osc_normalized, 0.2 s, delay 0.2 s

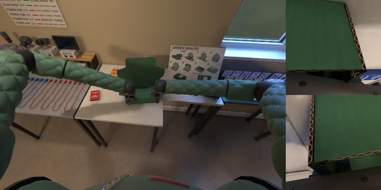R 760 -110 25, 49 2 -87, -5 100 0, 9. L 743 126 23, 45 19 -88, -4 98 19, 23. Base. Head 0 50. Camera 137 -2 754, 64 0 -77, 0 -100 0

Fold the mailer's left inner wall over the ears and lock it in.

[0.000, 0.000, 0.000, 0.000, 0.000, 0.000, 0.87, -0.004, -0.001, 0.023, 0.007, -0.006, 0.001, 0.67, 0.000, 0.000, 0.000, 0.000, 0.000]
